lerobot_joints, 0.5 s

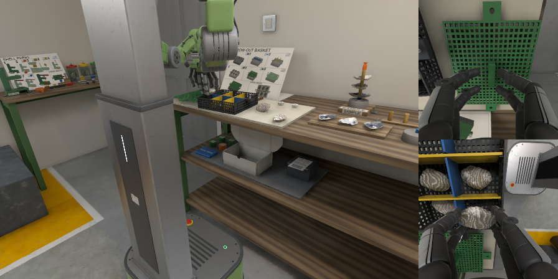R joints -50 8 51 51 125 142 -8, 391 176 900, 0 0 -100, -100 -6 0, 52, tips 19 -55 149, 18 13 156, -18 11 156, -18 -52 150. L joints 21 1 54 54 55 -141 -58, 514 363 890, 0 0 -100, 4 100 0, 30, tips 18 23 146, 18 -23 146, -18 -23 146, -18 23 147. Torso joints 721. Base. Camera -502 -716 1180, 65 65 -40, 69 -72 -6
{"right_j1.pos": -50.3, "right_j2.pos": 7.8, "right_j3.pos": 50.9, "right_j4.pos": 50.9, "right_j5.pos": 124.9, "right_j6.pos": 141.5, "right_j7.pos": -8.1, "right_grip.pos": 41, "right_thumb_x.pos": 18.6, "right_thumb_y.pos": -54.7, "right_thumb_z.pos": 149.1, "right_index_x.pos": 18.4, "right_index_y.pos": 12.8, "right_index_z.pos": 156.2, "right_middle_x.pos": -18.4, "right_middle_y.pos": 10.9, "right_middle_z.pos": 156.0, "right_ring_x.pos": -18.4, "right_ring_y.pos": -51.9, "right_ring_z.pos": 149.9, "left_j1.pos": 20.9, "left_j2.pos": 1.4, "left_j3.pos": 54.4, "left_j4.pos": 53.8, "left_j5.pos": 55.2, "left_j6.pos": -141.4, "left_j7.pos": -57.8, "left_grip.pos": 24, "left_thumb_x.pos": 18.3, "left_thumb_y.pos": 23.3, "left_thumb_z.pos": 146.2, "left_index_x.pos": 18.4, "left_index_y.pos": -22.6, "left_index_z.pos": 146.2, "left_middle_x.pos": -18.4, "left_middle_y.pos": -22.8, "left_middle_z.pos": 146.4, "left_ring_x.pos": -18.4, "left_ring_y.pos": 22.6, "left_ring_z.pos": 146.8, "t1.pos": 721.1, "forward.pos": 0.0, "left.pos": 0.0, "turn_left.pos": 0.0}

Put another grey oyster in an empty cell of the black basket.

{"right_j1.pos": -50.7, "right_j2.pos": 8.4, "right_j3.pos": 47.1, "right_j4.pos": 52.4, "right_j5.pos": 127.8, "right_j6.pos": 137.6, "right_j7.pos": -5.4, "right_grip.pos": 38, "right_thumb_x.pos": 18.5, "right_thumb_y.pos": -52.6, "right_thumb_z.pos": 149.4, "right_index_x.pos": 18.4, "right_index_y.pos": 12.5, "right_index_z.pos": 156.1, "right_middle_x.pos": -18.4, "right_middle_y.pos": 7.5, "right_middle_z.pos": 155.2, "right_ring_x.pos": -18.4, "right_ring_y.pos": -51.6, "right_ring_z.pos": 149.9, "left_j1.pos": 20.9, "left_j2.pos": 1.4, "left_j3.pos": 54.4, "left_j4.pos": 53.7, "left_j5.pos": 55.2, "left_j6.pos": -141.4, "left_j7.pos": -57.9, "left_grip.pos": 24, "left_thumb_x.pos": 18.3, "left_thumb_y.pos": 22.6, "left_thumb_z.pos": 145.6, "left_index_x.pos": 18.4, "left_index_y.pos": -22.9, "left_index_z.pos": 146.2, "left_middle_x.pos": -18.4, "left_middle_y.pos": -23.1, "left_middle_z.pos": 146.4, "left_ring_x.pos": -18.4, "left_ring_y.pos": 22.9, "left_ring_z.pos": 146.9, "t1.pos": 721.1, "forward.pos": -0.1, "left.pos": 0.0, "turn_left.pos": 0.0}
